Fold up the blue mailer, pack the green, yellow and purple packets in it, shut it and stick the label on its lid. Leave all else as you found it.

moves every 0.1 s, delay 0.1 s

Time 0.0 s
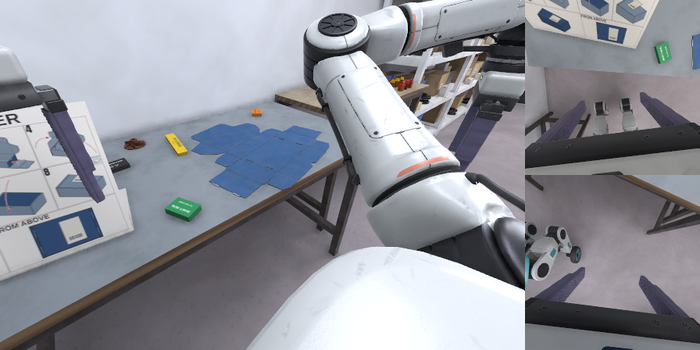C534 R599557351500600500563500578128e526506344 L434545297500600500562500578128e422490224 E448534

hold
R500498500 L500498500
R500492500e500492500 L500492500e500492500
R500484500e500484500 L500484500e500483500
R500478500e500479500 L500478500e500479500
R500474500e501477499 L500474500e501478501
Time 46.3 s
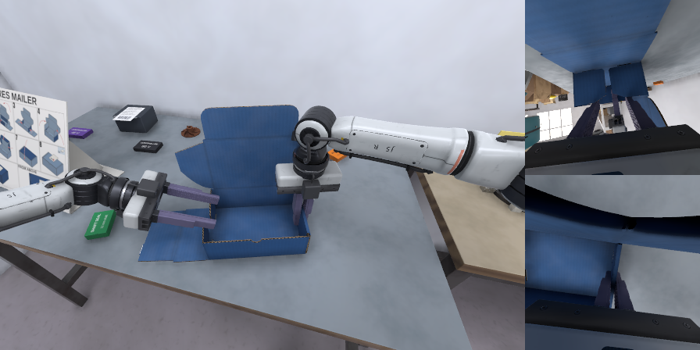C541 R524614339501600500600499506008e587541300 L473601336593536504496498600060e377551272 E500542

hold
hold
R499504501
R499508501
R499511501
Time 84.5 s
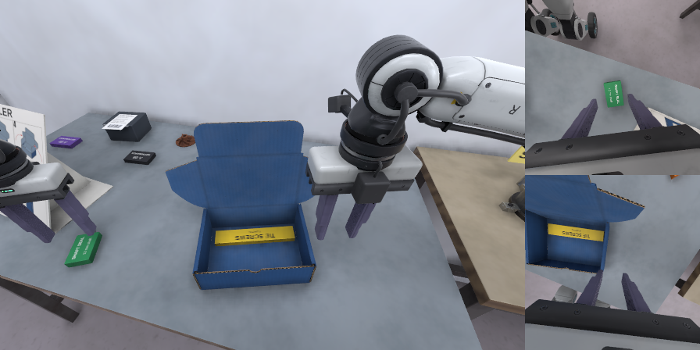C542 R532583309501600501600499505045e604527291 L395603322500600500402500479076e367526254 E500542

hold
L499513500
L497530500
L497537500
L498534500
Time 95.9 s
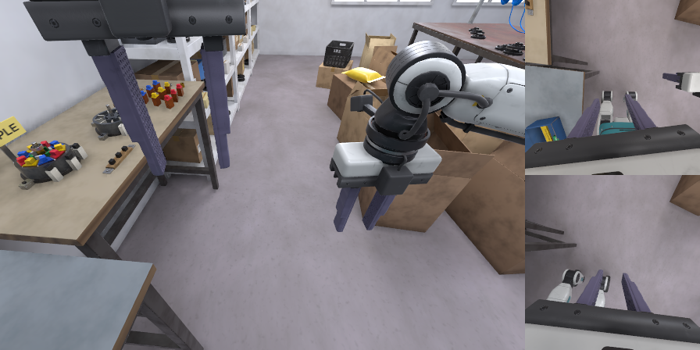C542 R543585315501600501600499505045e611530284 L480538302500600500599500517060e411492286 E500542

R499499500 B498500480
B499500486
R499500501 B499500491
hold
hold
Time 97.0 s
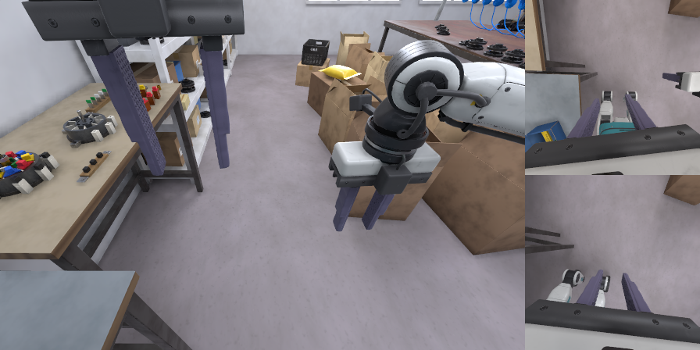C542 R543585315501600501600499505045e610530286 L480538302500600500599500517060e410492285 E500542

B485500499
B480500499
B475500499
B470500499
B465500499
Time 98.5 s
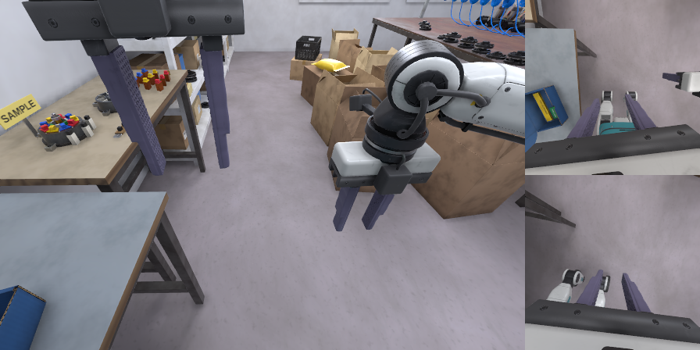C542 R542585315501600501600499505045e610530282 L480538302500600500599500517060e410492281 E500542

B429500497
B429500497
B429500497
B428500497
B428500497
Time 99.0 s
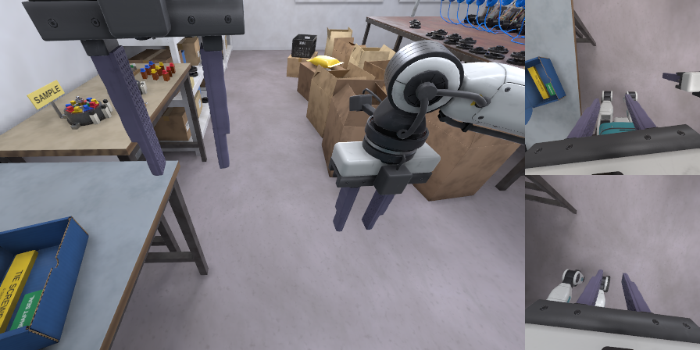C542 R543585315501600501600499505045e611530282 L480538302500600500599500517060e410492281 E500542

B430500498
B431500498
B433500497
B435500497
B438501498
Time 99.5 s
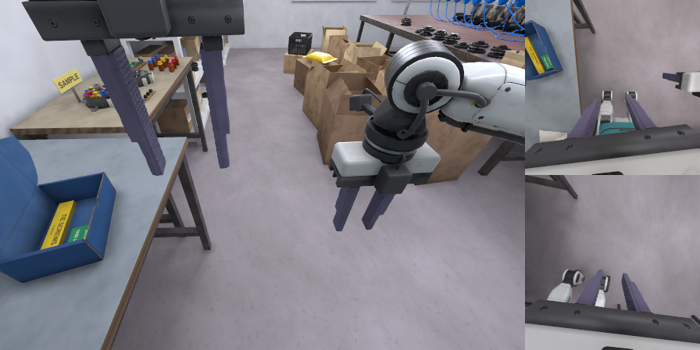C541 R543585315501600501600499505045e611530282 L480538302500600500599500517060e410492282 E500542

B441501498
B444500498
B447500498
B451500498
B456500498
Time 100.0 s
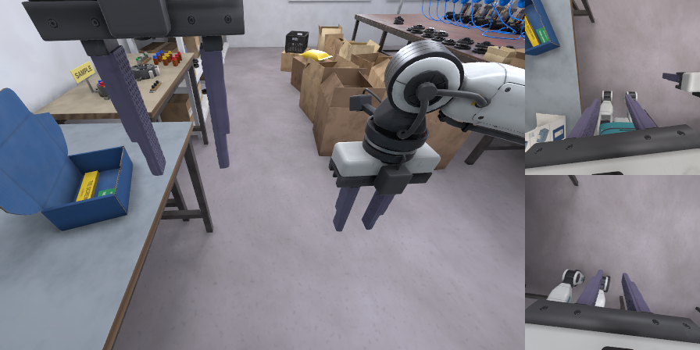C541 R542585315501600501600499505045e610530283 L480538302500600500599500517060e410492283 E500542

B461500499
B465500499
B470500499
B475500499
B481500499
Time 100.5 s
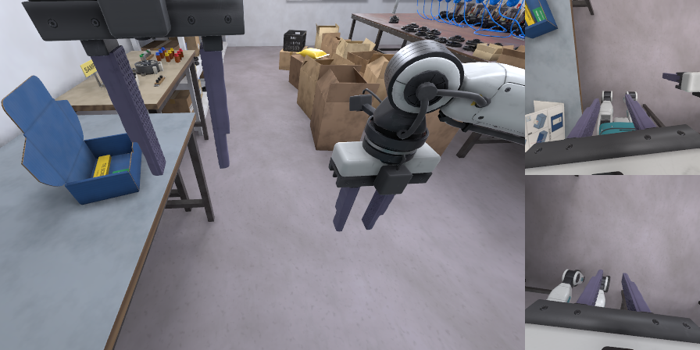C541 R543585315501600501600499505045e611530285 L480538302500600500599500517060e410492284 E500542

B486500499
B492500500
hold
hold
hold
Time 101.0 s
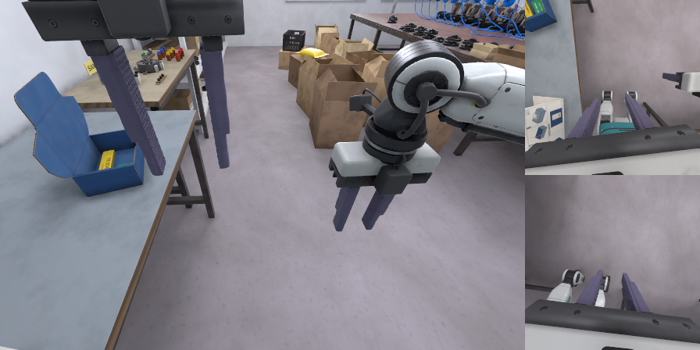C541 R543585315501600501600499505045e611530286 L480538302500600500599500517060e410492285 E500542

hold
hold
B500500503
B500500510
B501500519
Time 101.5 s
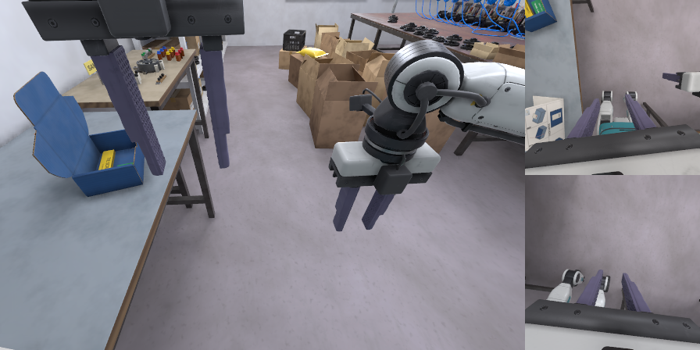C542 R542585315501600501600499505045e610530287 L480538302500600500599500517060e410492285 E500542

B501500529
L499500500 B501500538
R499500500 B501500546
B502500553
B502500560
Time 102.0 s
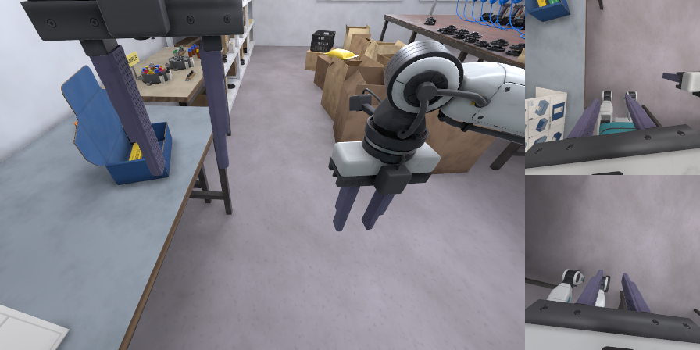C542 R542585315501600501600499505045e609530289 L480538302500600500599500517060e408492283 E500542

B502500566
R499500500 L499500500 B502500571
B502500574
B503500577
B503500578
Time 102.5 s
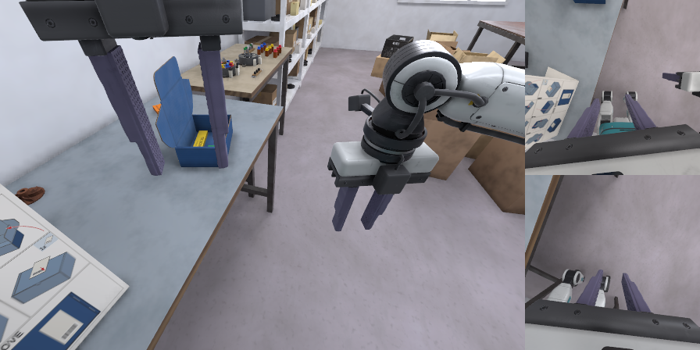C542 R542585315501600501600499505045e608530290 L480538302500600500599500517060e408492282 E500542

B502501578
B502501577
B503500575
B503500572
B502500567
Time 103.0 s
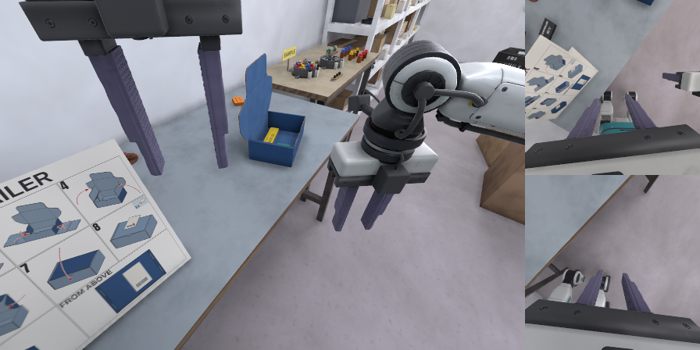C542 R542585315501600501600499505045e608530289 L480538302500600500599500517060e408492283 E500542

B501500561
B501500555
R501500500 B502500548
B502500540
L501500500 B501500531
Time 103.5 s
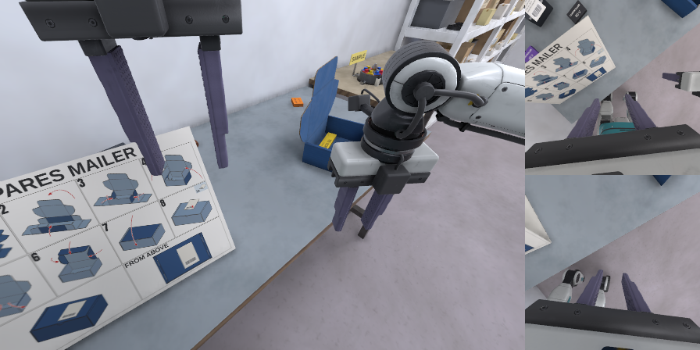C542 R542585315501600501600499505045e609530288 L480538302500600500599500517060e409492284 E500542

B500500521
B500500512
R501500500 L501500500
R501500500
hold
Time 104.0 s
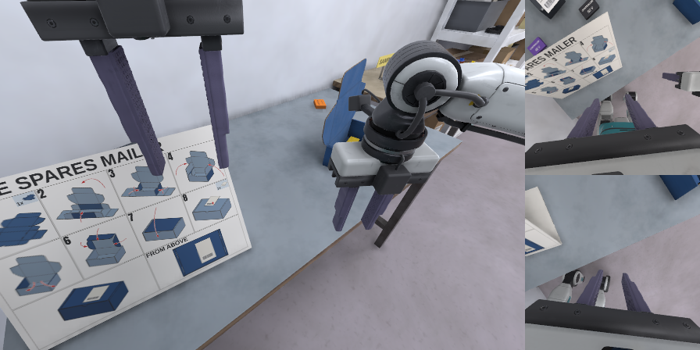C542 R542585315501600501600499505045e610530286 L480538302500600500599500517060e410492285 E500542

hold
hold
L490499505500497499519
L478497510499493498500
L464496516499489497500e472503484
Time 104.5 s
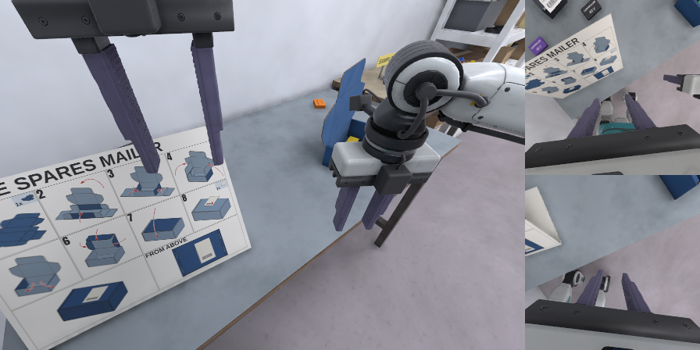C542 R542585315501600501600499505045e610530286 L475537305502600500598499522060e406493284 E500542

L455495521499485496500e466503478
L450494522498483495500e467509481
L448494523498483496500e470513484
L447494524499482496500e475510483
L447494524499482496500e480505481
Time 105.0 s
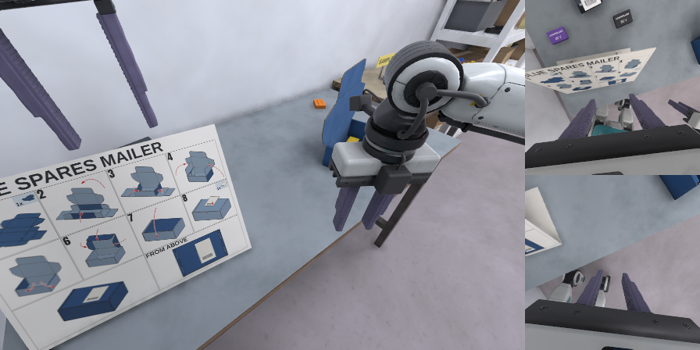C542 R542585315501600501600499505045e611530286 L448534317511599498585491552079e389498273 E500542

L447494524498482496500e485505485
L447494525498482496500e489506491
L447495525499482496500e491506493
L447497524499481496500e495501494
L447502523498480496500e497501497
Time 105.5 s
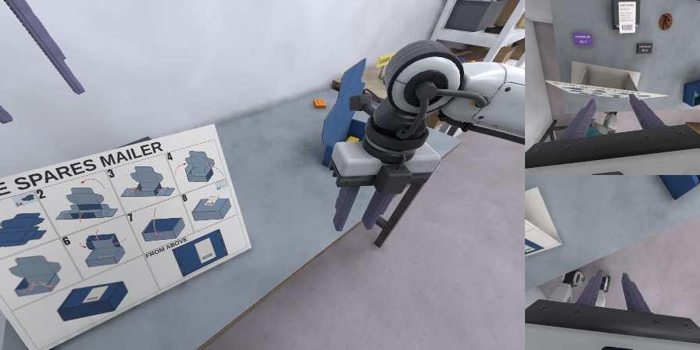C542 R542585315501600501600499505045e611530286 L418532331521598500561487578079e383501268 E500542

L448508523498479495500e497505500
L450519522498476495500
L454528519498475495500
L460538515498474494500
L466545511498474494500
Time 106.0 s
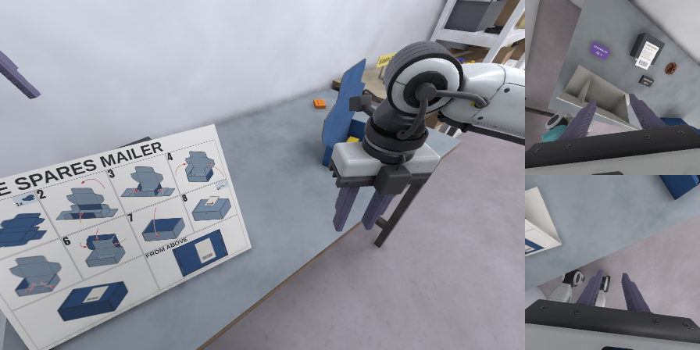C542 R542586315501600501600499505045e610530286 L392544341531595507518487598079e378508267 E500542

L473551507498475494500
L480554505499476494500
L484555503499477494500
L485555501498477494500
L485556501498477494500
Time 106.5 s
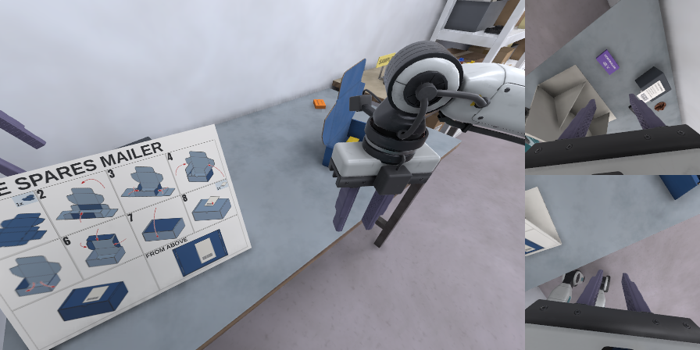C542 R542585315501600501600499505045e611530286 L380574344536591519470492595079e369523258 E500542

L486555501498478494500
L487551501499480495500
L488545501499483496500
L491533500499487497500
L494521500500492498500
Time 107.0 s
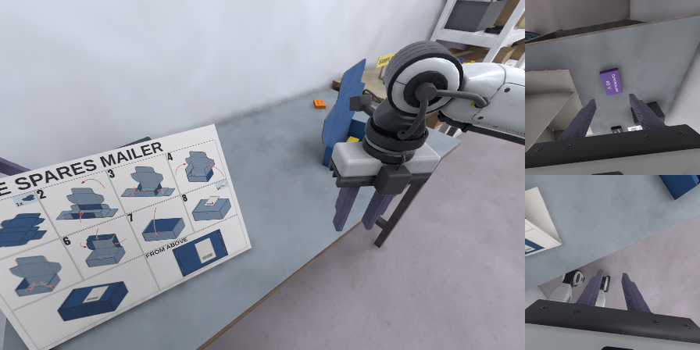C542 R543585315501600501600499505045e611530286 L373600344536589529439499579079e366532252 E500542

L497510500500496499500
hold
hold
hold
hold
L501499501
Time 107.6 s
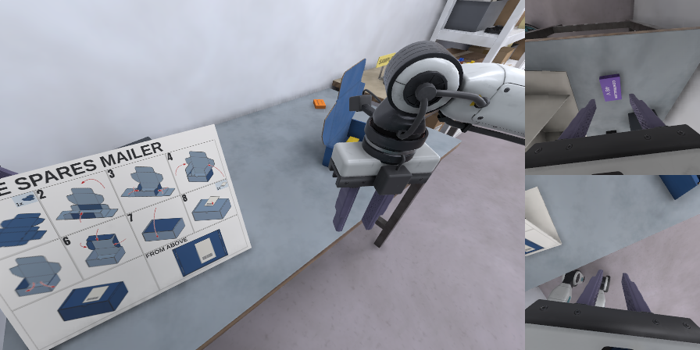C542 R542585315501600501600499505045e610530286 L372603344536588530436500577079e365532252 E500542

hold
hold
hold
L502517502e502500505
L504534503500501500500e503504510
L506536505e504506512
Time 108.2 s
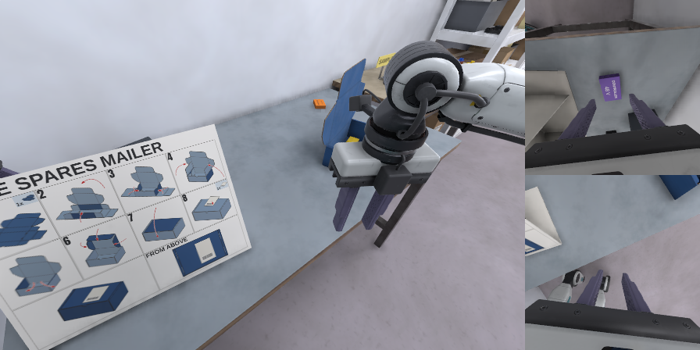C541 R542585315501600501600499505045e610530286 L373608345536588530436500577079e366533254 E500542

L508529506
L505516504
hold
L500500500
hold
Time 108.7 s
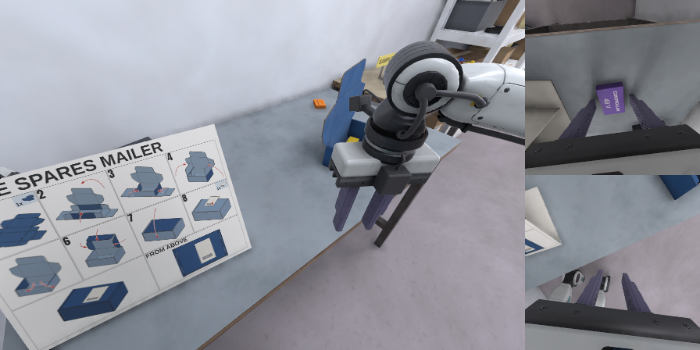C542 R542585315501600501600499505045e610530286 L376618347536588530437500577079e368535258 E500542

L500500500500500500465
hold
hold
hold
hold
hold
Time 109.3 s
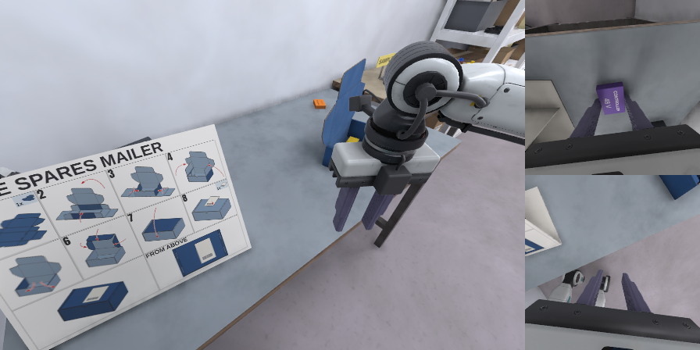C542 R542586315501600501600499505045e610530286 L376618347536588530437500577054e367535258 E500542

L499497500
L499484499
L499469498500501500500
L501456498501505501500
L504448498501510503500
L508444499501514504500
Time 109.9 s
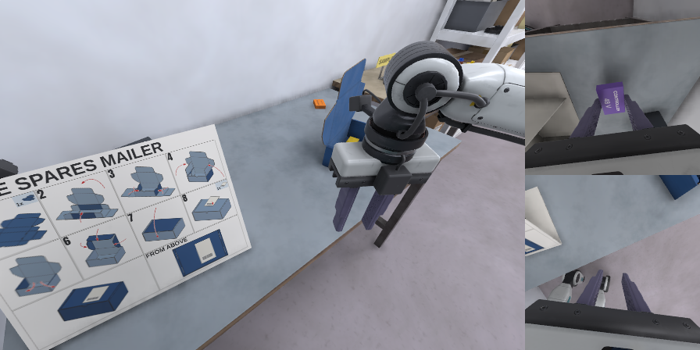C542 R542585315501600501600499505045e610530286 L376603346536589529441498581054e366531254 E500542

L511442499501518505500
L511441499501520505500e509477514
L511440499501520505500e511476517
L512439499502520505500e513475518
L513441499502520506500
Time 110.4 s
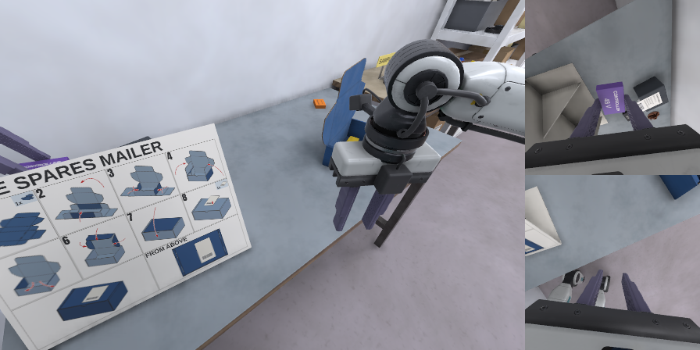C542 R542585315501600501600499505045e610530286 L381570345536591519472491596054e371519261 E500542

L515442498502521506500
L520444496501522506500
L527448492502524507500
L535454488502525507500
L543464483502525507500
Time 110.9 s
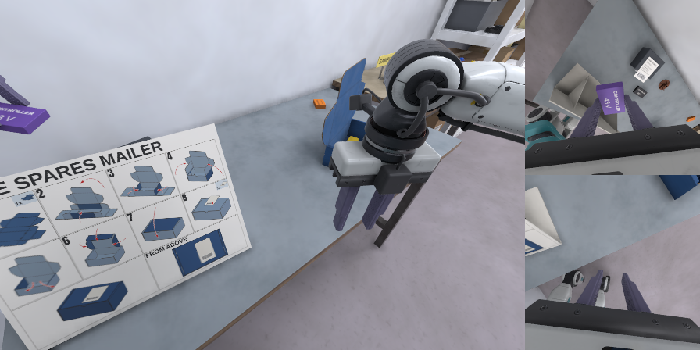C542 R542585315501600501600499505045e610530286 L393539342531595508517486598054e382504269 E500542

L549475480502525506500
L552487477502524506500e503489496
L555496476502523505500e502491496
L555503475501521504500e503494499
L555506475501520504500e506494503
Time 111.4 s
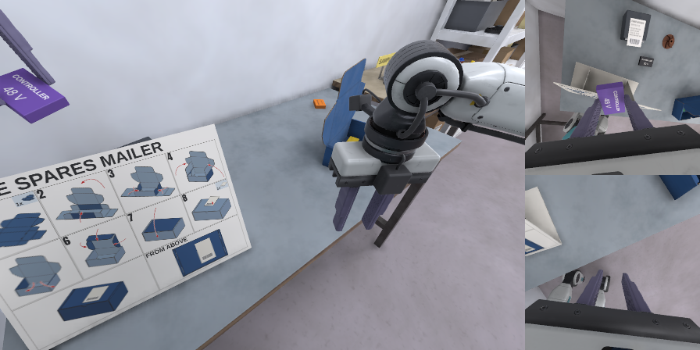C542 R542585315501600501600499505045e610530286 L421530330520598501560487579054e384499268 E500542

L555508476501520504500e509493506
L556508475501520504500e514491509
L556508475501520504500e518489511
L556508475502519505500e522487513
L556508475502519504500e527486514
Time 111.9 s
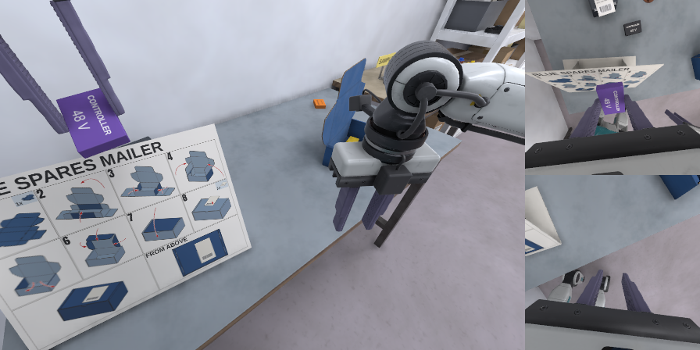C542 R542585315501600501600499505045e610530286 L451534316509600499587493550054e393493273 E500542

L554508476501519504500e531487515
L548507479501517503500e531488514
L541506481500514502500e528490511
L529504487500509501500
L517503493500505501500
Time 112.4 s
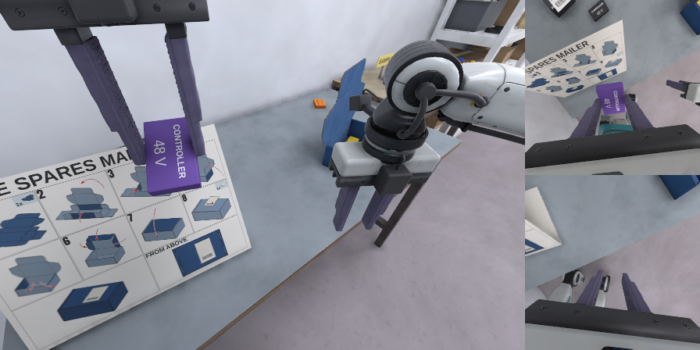C542 R542585315501600501600499505045e610530286 L477537304500600500598500520054e409486280 E500542

L508501497500502500500
L502500499
hold
hold
B500500499
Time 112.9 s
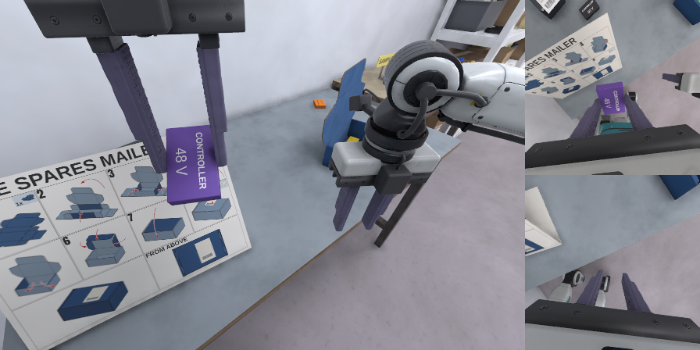C542 R542585315501600501600499505045e610530286 L480538303500600500599500517054e410486280 E500542

B500500495
L500500500 B500500487
B500500477
R501500500 L501500500 B500500467
B500500459
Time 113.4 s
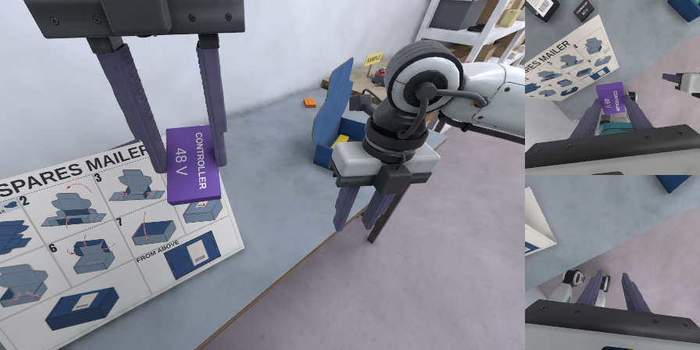C542 R543585315501600501600499505045e611530286 L480538303500600500598500517054e410486280 E500542

L501500500500501500500 B500500451
B500500444
B500500437
R501500499 B500500432
B500500428
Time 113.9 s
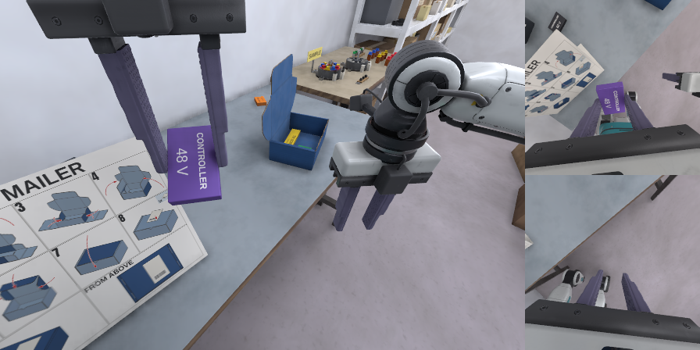C542 R543585315501600501600499505045e611530286 L480538303500600500599500516054e411486280 E500542

B500500425
B500500422
L501500500 B500500421
B500500422
B500500424
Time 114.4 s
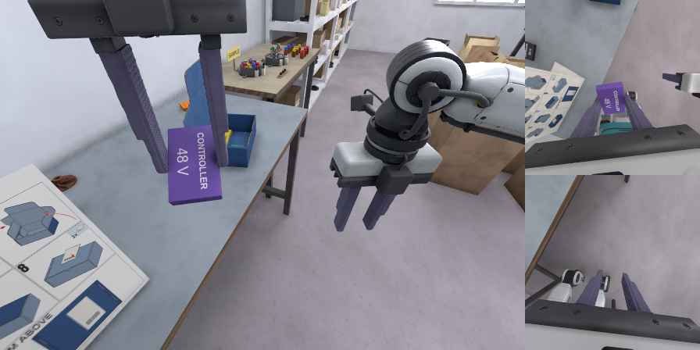C542 R543585315501600501600499505045e611530286 L480538303500600500599500516054e411486280 E500542

B500500427
B500500430
B500500435
B500500441
L499499500 B500500448
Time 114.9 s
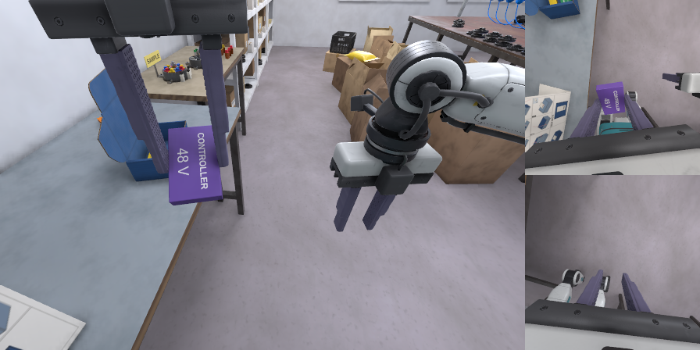C542 R543585315501600501600499505045e611530286 L480538303500600500599500516054e411486280 E500542

B500500455
B500500464
R499500501 B500500473
L499500500 B500500482
R499500500 B500500491
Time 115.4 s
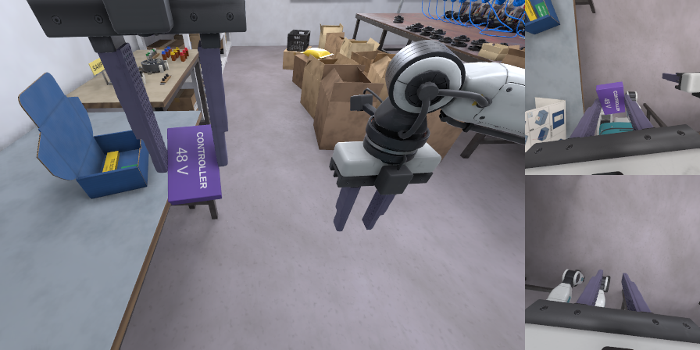C542 R543585315501600501600499506045e611530286 L480538303500600500599500516054e410486280 E500542

hold
hold
hold
hold
hold
B504500500
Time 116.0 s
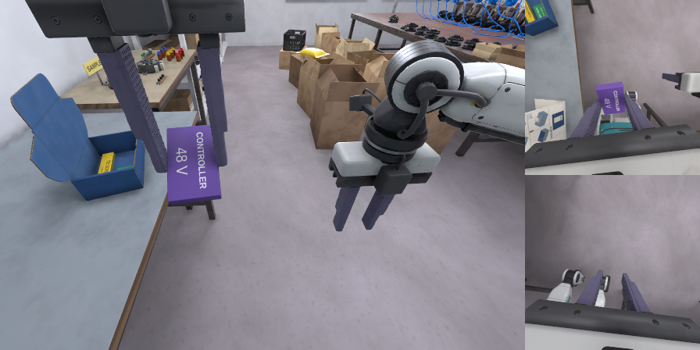C542 R543585315501600501600499505045e610530286 L480538303500600500599500516054e410486280 E500542

B509500500
B514500500
B519500500
B525500500
B530500500
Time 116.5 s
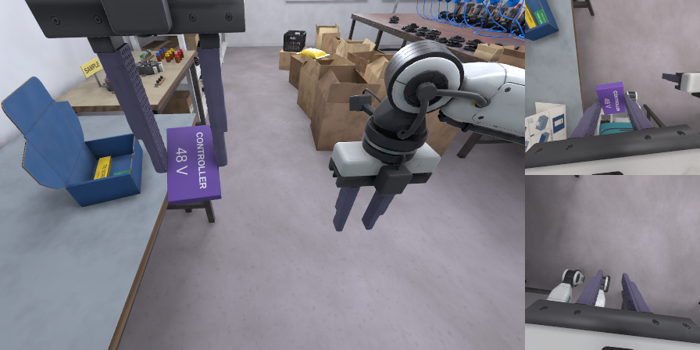C541 R542585315501600501600499505045e610530286 L480538303500600500599500516054e410486281 E500542

B535500500
B539500500
B543500500
B548500500
B552500499
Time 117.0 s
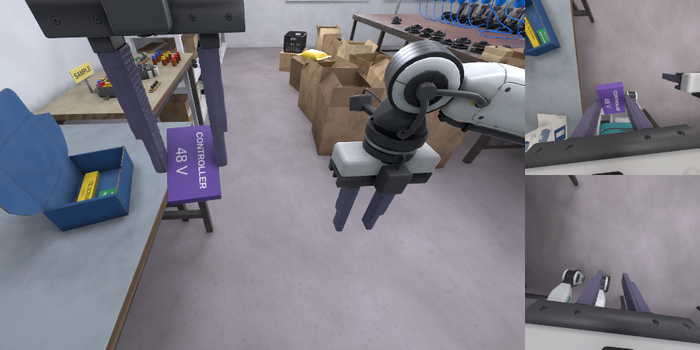C541 R543585315501600501600499505045e610530286 L480538303500600500599500516054e410486281 E500542

B555500499
B558500500
B561500500
B564500500
B567500500
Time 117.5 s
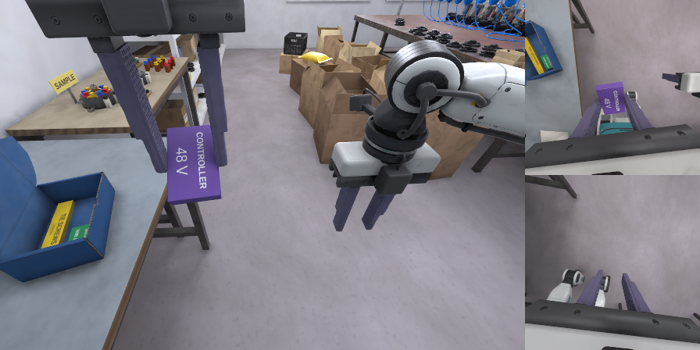C542 R543585315501600501600499505045e610530286 L480538303500600500599500516054e410486280 E500542

B568500500
B570500500
B571500500
B572500499
B572500499
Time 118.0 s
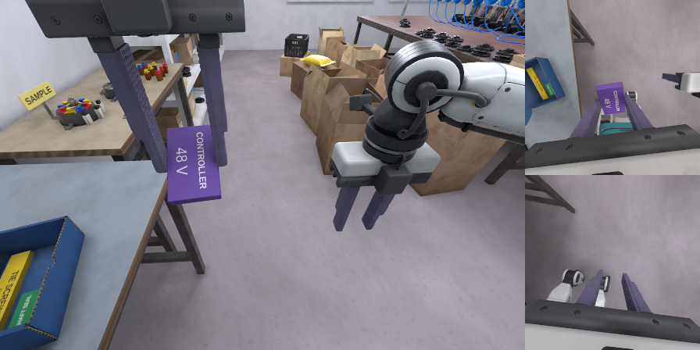C542 R543585315501600501600499505045e611530286 L480538303500600500599500516054e410486280 E500542

B572500500
B571500500
B570500500
B569500500
B568500500
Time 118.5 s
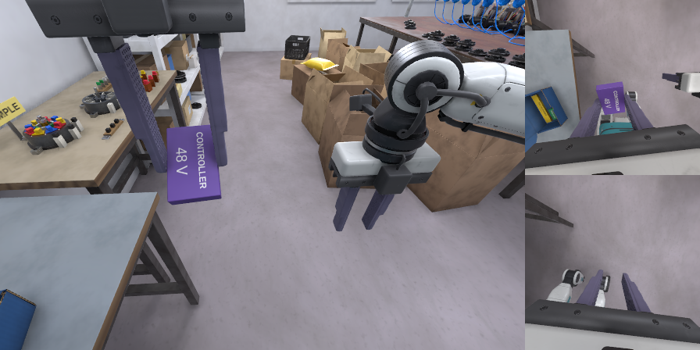C542 R543585315501600501600499505045e610530286 L480538303500600500599500516054e410486280 E500542

B566500500
B564500500
B561500500
B557500499
B554500499
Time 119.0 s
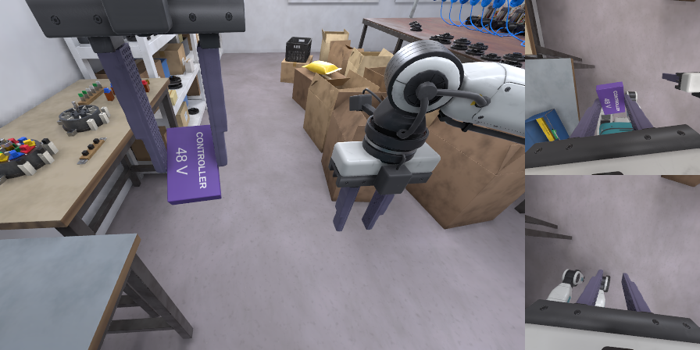C542 R543585315501600501600499505045e610530286 L480538303500600500599500516054e410486280 E500542

B550500500
B546500500
B542500500
B538500500
B533500500
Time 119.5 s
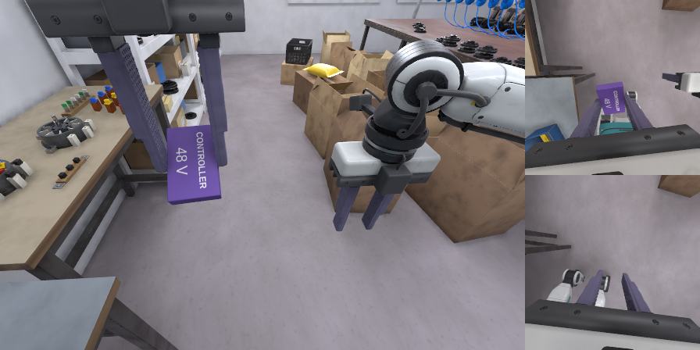C542 R543585315501600501600499505045e610530286 L480538303500600500599500516054e410486280 E500542

B528500500
B523500500
B518500500
B513500500
B508500500
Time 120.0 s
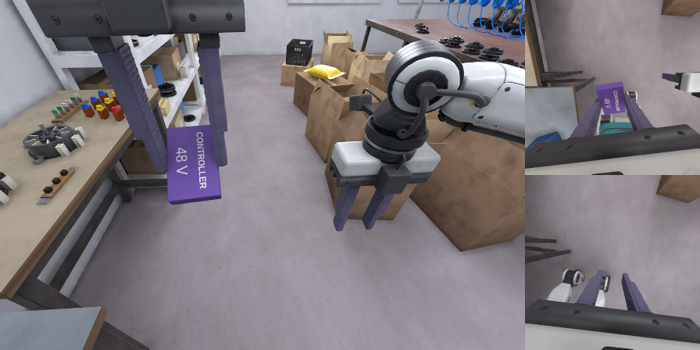C542 R543585315501600501600499505045e610530286 L480538303500600500599500516054e410486280 E500542

hold
hold
hold
B501500502
B501500506
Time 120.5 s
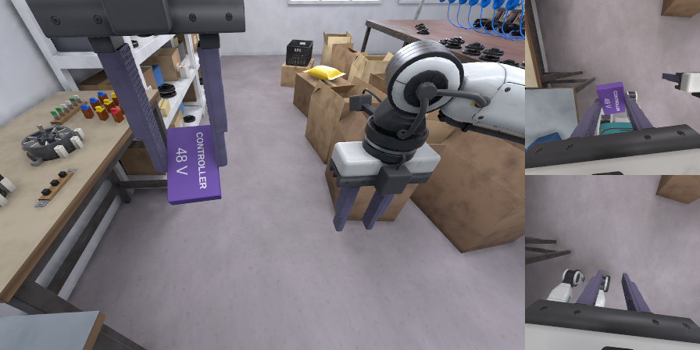C542 R542585315501600501600499505045e610530286 L480538303500600500599500516054e410486280 E500542

B501500512
B501500518
B501500523
B501500528
R499500500 B501500534
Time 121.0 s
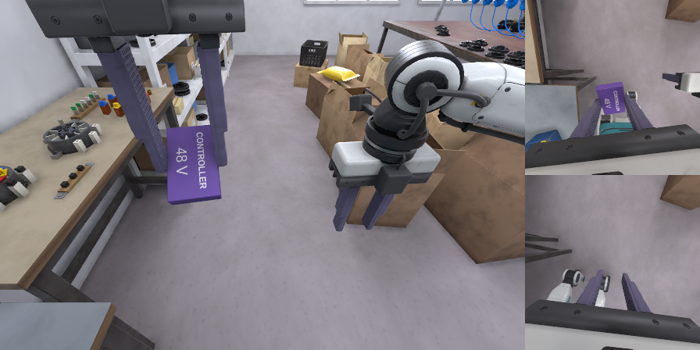C542 R542585315501600501600499505045e610530286 L480538303500600500599500516054e410486280 E500542

L499500500 B501500539
B502500544
B502500548
B502500553
B502500557
